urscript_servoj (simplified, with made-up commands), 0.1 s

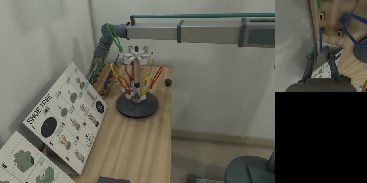R joints 12 84 228 229 22 -65 -112, 1029 -136 162, 39 26 -88, -92 0 -40, 24. Torso joints 705. Base. Camera 652 834 749, 12 -80 -59, -99 -14 -1
servoj([0.2162, 1.4594, 0.228, 0.229, 0.3813, -1.1370, -1.9489])
rq_move(191)
set_torso([0.705])
set_base([0.000, 0.000, 0.0000])

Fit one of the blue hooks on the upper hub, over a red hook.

servoj([0.2108, 1.4459, 0.231, 0.231, 0.3818, -1.1210, -1.9488])
rq_move(193)
